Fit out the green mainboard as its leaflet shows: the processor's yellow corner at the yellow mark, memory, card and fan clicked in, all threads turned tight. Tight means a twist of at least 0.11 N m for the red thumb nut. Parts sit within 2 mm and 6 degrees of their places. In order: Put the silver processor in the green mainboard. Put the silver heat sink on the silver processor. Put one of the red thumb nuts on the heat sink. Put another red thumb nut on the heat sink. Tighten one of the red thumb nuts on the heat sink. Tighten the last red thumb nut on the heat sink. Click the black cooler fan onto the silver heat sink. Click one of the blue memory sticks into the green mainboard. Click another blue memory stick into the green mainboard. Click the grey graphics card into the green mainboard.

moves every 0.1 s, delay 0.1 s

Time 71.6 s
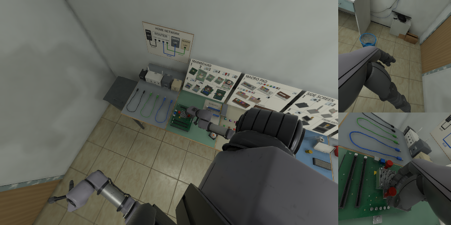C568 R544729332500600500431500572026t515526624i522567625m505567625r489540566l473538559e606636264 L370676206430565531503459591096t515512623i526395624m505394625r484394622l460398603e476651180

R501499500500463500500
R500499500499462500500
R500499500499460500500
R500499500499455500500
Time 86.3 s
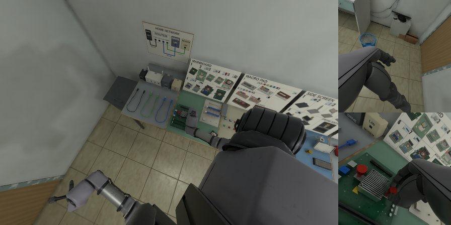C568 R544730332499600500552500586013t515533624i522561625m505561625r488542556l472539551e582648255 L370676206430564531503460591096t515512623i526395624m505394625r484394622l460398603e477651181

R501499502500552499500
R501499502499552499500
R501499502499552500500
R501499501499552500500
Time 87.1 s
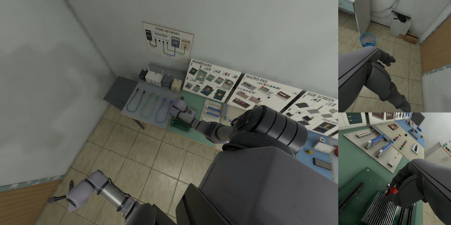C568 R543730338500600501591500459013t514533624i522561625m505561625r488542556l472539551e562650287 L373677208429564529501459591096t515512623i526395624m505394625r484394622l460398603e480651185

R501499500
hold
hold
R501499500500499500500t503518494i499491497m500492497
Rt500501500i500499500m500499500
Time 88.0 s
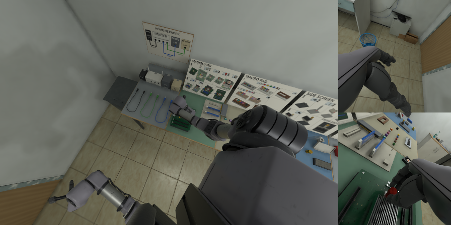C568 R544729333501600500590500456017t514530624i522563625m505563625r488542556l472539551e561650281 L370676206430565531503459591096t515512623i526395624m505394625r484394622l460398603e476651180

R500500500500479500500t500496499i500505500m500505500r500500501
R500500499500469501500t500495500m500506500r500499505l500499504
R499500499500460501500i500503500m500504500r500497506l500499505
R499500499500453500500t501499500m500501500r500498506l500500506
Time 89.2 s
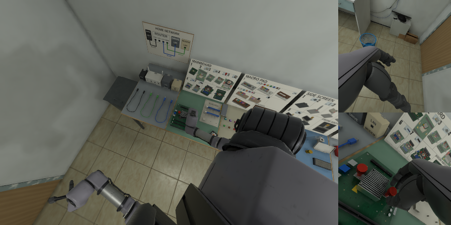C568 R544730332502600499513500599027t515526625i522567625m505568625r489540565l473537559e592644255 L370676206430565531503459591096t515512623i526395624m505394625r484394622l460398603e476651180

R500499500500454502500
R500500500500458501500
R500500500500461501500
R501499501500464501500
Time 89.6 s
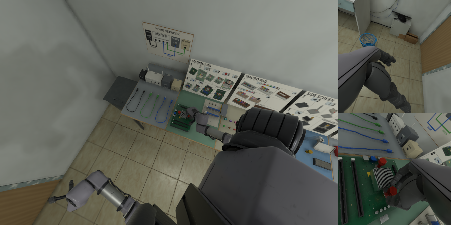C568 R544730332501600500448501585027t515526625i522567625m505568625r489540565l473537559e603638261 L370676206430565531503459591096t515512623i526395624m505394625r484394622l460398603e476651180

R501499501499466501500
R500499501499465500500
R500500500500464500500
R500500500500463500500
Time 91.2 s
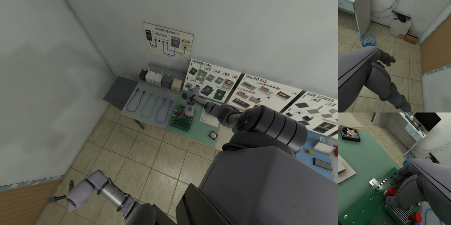C568 R545730332498600501506501400027t515526625i522567625m505568625r489540565l473537559e573644295 L370676206430565531503460591096t515512623i526395624m505394625r484394622l460398603e476651181

R499499500500455497500
R500499499500476497500
hold
hold
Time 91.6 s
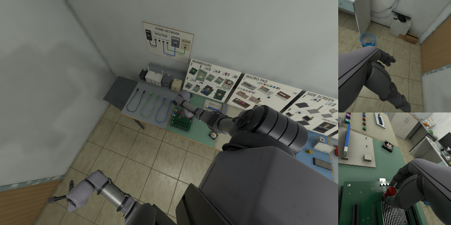C568 R544730338499600500557500418027t515526625i522567625m505568625r489540565l473537559e565647297 L373677208429565529501460591096t515512623i526395624m505394625r484394622l460398603e480651185

hold
R500500500t500504500i500498501m500498501
R501500501t500506500i500495501m500495501
R501500501501502500500t500506500i500495500
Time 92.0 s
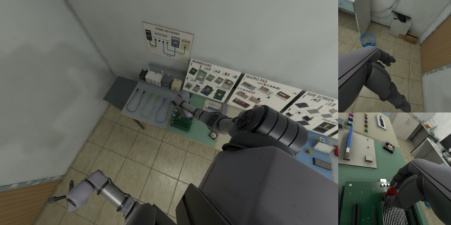C568 R544729332500600500554500416022t515529625i522565626m505566626r489540565l473537559e565647291 L370676206430565531503459591096t515512623i526395624m505394625r484394622l460398603e476651181

R500500500500504500500t500506500i499493500m500494500
R500500500500507500500t500502499i500497499m500499499
R500500500500512500500t501515495i499492497m500494497r500501499l500500499
R500500500500521500500t503527489i499486495m500488494r500500497l500500498
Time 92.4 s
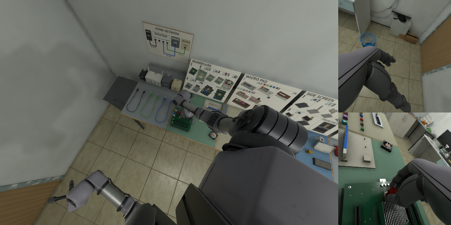C568 R544729332500600500545500410016t514532625i522561625m505563625r489540565l473537559e566646292 L370676206430565531503459591096t515512623i526395624m505394625r484394622l460398603e476651180

R500500500500530500500t503526490i499488496l500500497
R500500500500541500500i499487495r500500497
R500500499500548501500t504527489i499485495m500487495r500500497l500500498
R500500499501552501500t505530487i499484494m500486494l500500498
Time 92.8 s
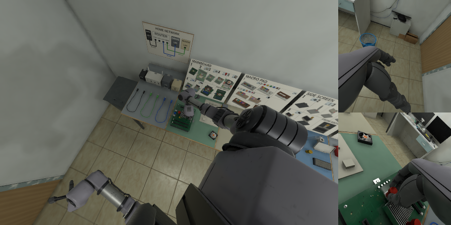C568 R545730332501600500499500400013t514533624i522561625m505562625r489540562l473537556e573643296 L370676206430565531503459591096t515512623i526395624m505394625r484394622l460398603e476651180

R500499499500553501500t505533485i499482493m500484493r500500497l500500498
R500500500500551501500t505534483m500484492l500501498
R499500500501552501500r500501497l500501498
R499500500501553501500t505533485l500501498
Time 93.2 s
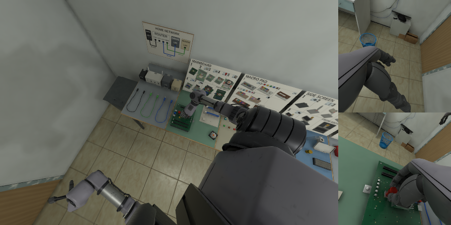C568 R545730332502600500423501437013t515534624i522561625m505561625r489540558l473538553e597634296 L371676206430565531503459591096t515512623i526395624m505394625r484394622l460398603e476651180

R499500500501552501500
R499500500501550501500t505532485m500485493r500501499l500501499
R500500500501549500500t505530487i499484494m500487494l500501499
R500500501501545500500t504529487r500501499
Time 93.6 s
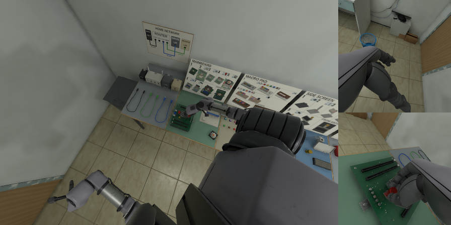C568 R545730332501600499400501498013t515533624i522561625m505561625r488541557l473539552e608630289 L370676206430565531503459591096t515512623i526395624m505394625r484394622l460398603e476651180

R500500501502540500500t504528488i499485494r500501499l500501499
R500500501502535500500m500488494
R499499501501526501500
R500499501501517500500
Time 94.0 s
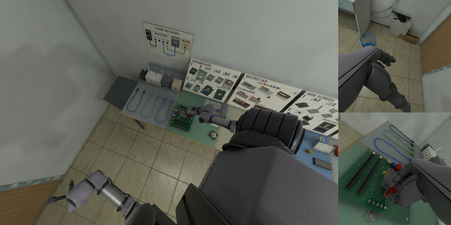C568 R544729332500600500416500554013t514533624i522561625m505562625r488543556l472540551e608634270 L370676206430565531503460591096t515512623i526395624m505394625r484394622l460398603e476651181

R500500502501512500500t505529487i499484494m500487494
R500499502501512500500
R500499502500512500500
R500499502500511500500
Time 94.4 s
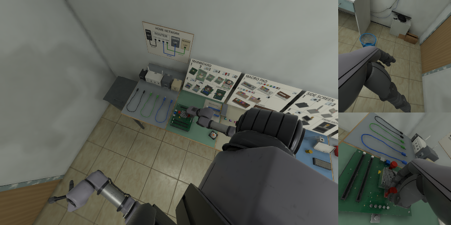C568 R544730332500600500426500567013t514533624i522561625m505562625r488543556l472540551e607636266 L370676206430565531503460591096t515512623i526395624m505394625r484394622l460398603e476650181

R500499502500511500500t505530487m500486494
R500499502501512499500
R500499502501512499500
R500499502501513500500
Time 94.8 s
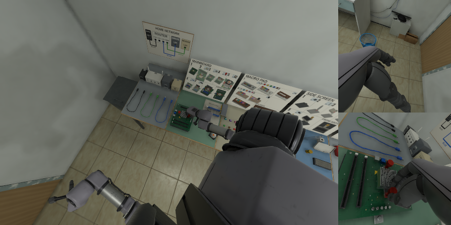C568 R544730332501600500440500580013t514533624i522561625m505562625r488543556l472540551e604638262 L370676206430565531503460591096t515512623i526395624m505394625r484394622l460398603e476650181

R500499502500513500500
R500499502500513500500
R500499502500514500500t507529488m500487494
R501499502500514500500
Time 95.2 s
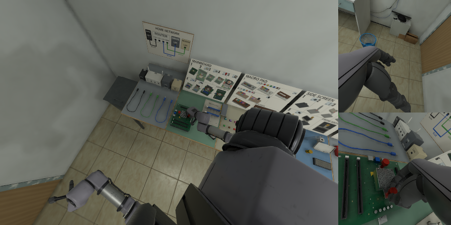C568 R544730332500600500454500589013t513533624i522560625m505562625r488543556l472540551e602639259 L370676206430565531503460591096t515512623i526395624m505394625r484394622l460398603e476651181

R501499502500514500500
R501499502500513499500t507528488i499486495
R501500502500518499500i499487495
R501500502500533500500m500488494
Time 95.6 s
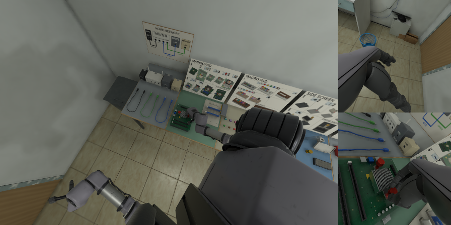C568 R544729332500600500472500596013t513533624i522560625m505562625r488543556l472540551e599640257 L370676206430565531503460591096t515512623i526395624m505394625r484394622l460398603e476651181

R501500501500498500500
Rm500487494
R502499501t506527489i499489496
hold
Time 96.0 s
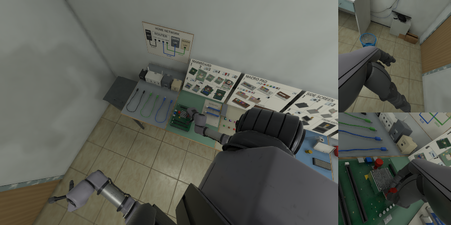C568 R543730332500600500475500597012t517533624i522559625m505562625r488543556l472540551e598641257 L370676206430565531503459591096t515512623i526395624m505394625r484394622l460398603e476651180

hold
R502499502500505500500t503529487i499486495m500486494
R503499502500510500500t503531485i499485494m500485493
R503499502500513500500t503532485
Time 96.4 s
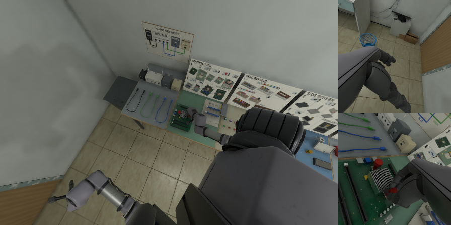C568 R543730332500600500479500598012t516533624i522559625m505562625r488543556l472540551e598641257 L370676206430565531503460591096t515512623i526395624m505394625r484394622l460398603e476651181

R503499502500513499500
R503499502500512499500
R503500502500513499500t506531486i499487495
R504499502500513499500
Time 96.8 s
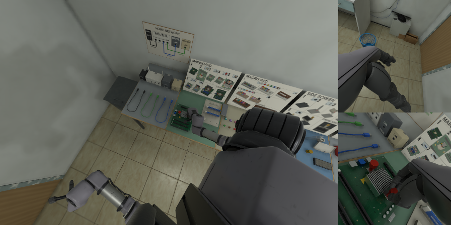C568 R543730338499600500497500600012t513533624i521558625m505562625r488543556l472540551e595643262 L373676208429564529501460591096t515512623i526395624m505394625r484394622l460398603e480651185

R504499502500512499500t507529488i499489496m500485494
R504500502500508499500
Rt508528488i499491496m500486493
Rt509527489i499492497m500487494
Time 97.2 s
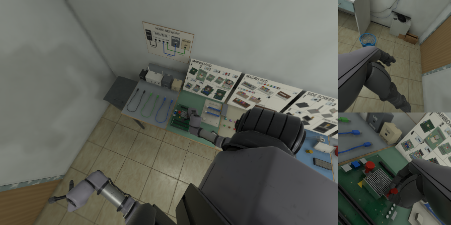C568 R542730338500600500508500600012t512533624i521557625m505562625r488543556l472540551e593645262 L373676208429564529501460591096t515512623i526395624m505394625r484394622l460398603e480651185

Rt509526490
R505499501t507520493i500494498m500490496
Rt502507498i500498499m500497499
R504499501t499500500i500500499m500501500
R504498501t499500500i500501500
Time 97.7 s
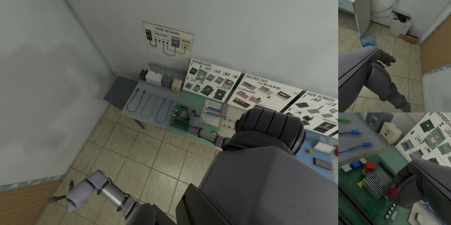C568 R543730338500600500508500600014t512531624i521558625m505563625r488543556l472540551e593645262 L373676208429564529501459591096t515512623i526395624m505394625r484394622l460398603e480651185

Rt500500499m500501500
R502497500t500501499i500500499m500502500
R502494500t500499499i500502499m500503500
R501491500t501495500i501506500m500506500r500499503l500499502
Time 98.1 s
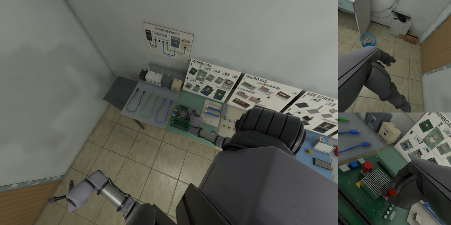C568 R544729332500600500511500599019t512529624i522561625m505564625r488543556l472540551e592644255 L370676206430565531503459591096t515512623i526395624m505394625r484394622l460398603e476651180

R500490500t502494500i501509501m500506500r500498506l500499504
R500491500t502496500i501506501m500503500r500498508l500499505
R500492500l500499505
Rr500500504l500499504
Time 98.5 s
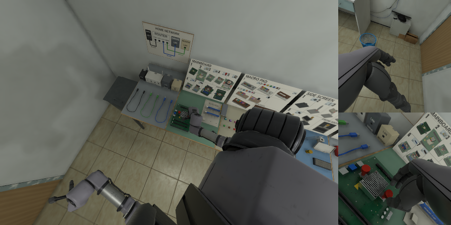C568 R544725332500600500511500599030t514524624i522568625m505570625r489541561l473539554e593643254 L370676206430565531503459591096t515512623i526395624m505394625r484394622l460398603e476651180

Rl500499503
R500500500r500500502
hold
Rl500500501
hold
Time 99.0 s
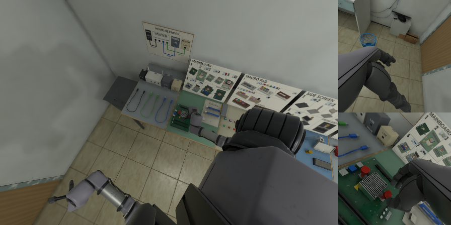C568 R544723332500600500511500599031t514524624i522569625m505570625r489540566l473538559e594643254 L370676206430565531503459591096t515512623i526395624m505394625r484394622l460398603e476651180

R499499500500496500500t501499500
R497498501500488500500t501506499i500497499m500497499r500500499l500500499
R495497503500480499500t501500500i500499500m500499500r500499500l500499500
R494496504500473499500t500503500i500498500m500498500l500499500
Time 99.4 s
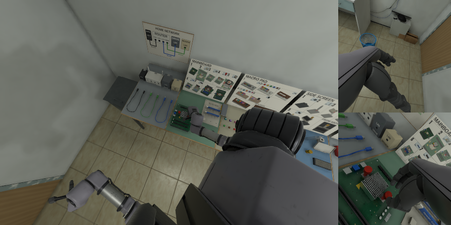C568 R543723333501600500499500600027t515526623i522567625m505568625r489540566l473538559e595642254 L370676206430565531503459591096t515512623i526395624m505394625r484394622l460398603e476651181

R493495504501468499500t501512497i500494499m500494498r500500498l500500498
R492494504501467499500t500500501i500501500m500499500r500501500l500501500
R492495504500467499500m500502501
R492495505500466499500
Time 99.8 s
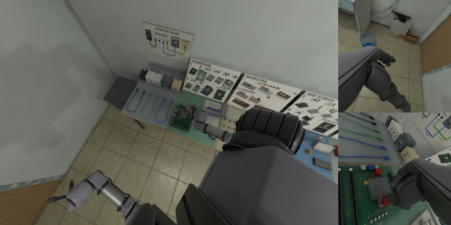C568 R539721335503600502448500586023t515528624i522567625m505566625r489540565l473538559e603638261 L370676206430565531503459591096t515512623i526395624m505394625r484394622l460398603e476651180

R493495504500467499500r500500501
R492496504500467499500
R492497504500466499500t500499500
R492498504500467499500
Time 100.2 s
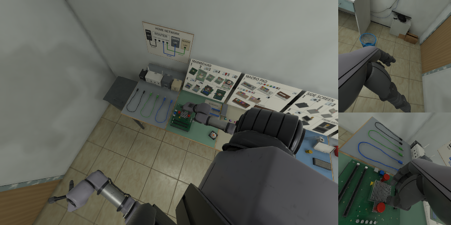C568 R536719337503600504414501551027t515526625i522568625m505568625r489540566l473538559e608634273 L370676206430565531503459591096t515512623i526395624m505394625r484394622l460398603e476651181

R492499504500467498500
R492499504500466498500
R493499504499466499500
R494500503499467499500
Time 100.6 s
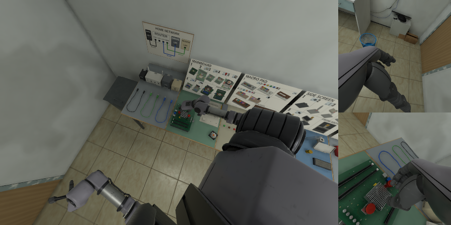C568 R533719339503600506400503504028t515525625i522568625m505568625r489540566l473538559e607632287 L370676206430565531503459591096t515512623i526395624m505394625r484394622l460398603e476651181

R494500502499466499500
R494500501499467499500
R495500502498466499500
R495501502498466498500
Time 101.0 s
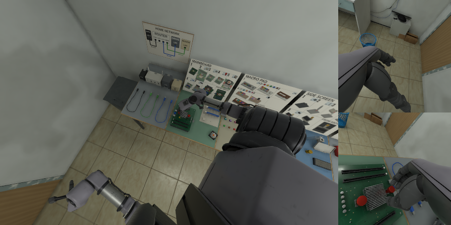C568 R530719339501600506411503455028t515525625i522568625m505568625r489540566l473538559e598633296 L371676206430565531503459591096t515512623i526395624m505394625r484394622l460398603e476651181

R495501501498466499500
R496502500498467499500
R496503501499467498500
R495503501499467498500
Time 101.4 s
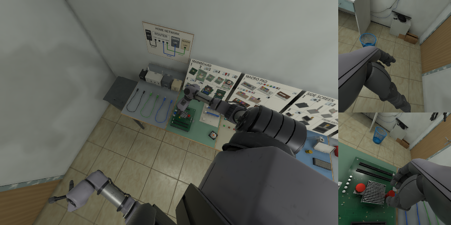C568 R528719340499600505443503418028t515525625i522568625m505568625r489540566l473538559e583638301 L371676206430565531503459591096t515512623i526395624m505394625r484394622l460398603e476651181

R495504501499467498500
R495505501499466498500
R495505500499466498500
R494505500499466498500
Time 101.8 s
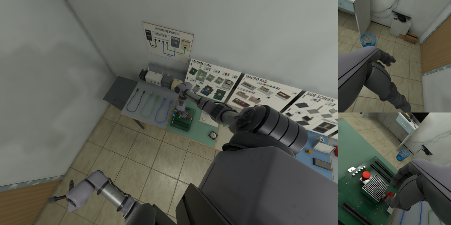C568 R526721340498600503483502401028t515525625i522568625m505568625r489540566l473538559e570641302 L370676206430565531503459591096t515512623i526395624m505394625r484394622l460398603e476651181

R495505501499467497500
R495505501499468497500
R496505500500471498500
R497507500500477498500
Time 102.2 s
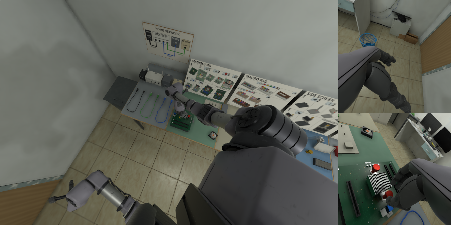C568 R524723341498600500531501405028t515525625i522568625m505568625r489540566l473538559e552643301 L370676206430564531503459591096t515512623i526395624m505394625r484394622l460398603e476651181

R498511500500484498500
R498514500
R500512499
hold
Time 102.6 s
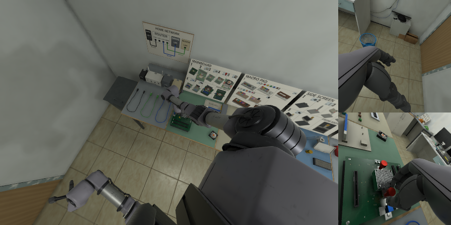C568 R523729346500600500550500414028t515525625i522568625m505568625r489540566l473538559e541642306 L373677208429565529501459591096t515512623i526395624m505394625r484394622l460398603e480651185

R500501500500499500500
hold
hold
R500500500501501500500t500504500i500498501m500496500
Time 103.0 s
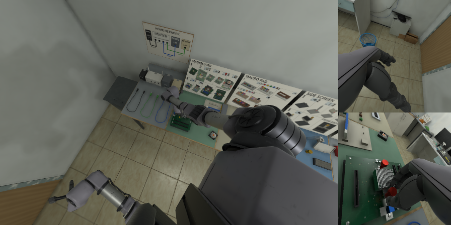C568 R523729341500600500549500413028t515525625i522568625m505568625r489540566l473538559e541642301 L370676206430565531503459591096t515512623i526395624m505394625r484394622l460398603e476651180

R500501500501502500500t500506500i499494500m500495500
R500501501500502500500m500494500
R499500501500503500500t500505500i499494500m500494500
R500500500500507500500t500505500i500495500m500497500
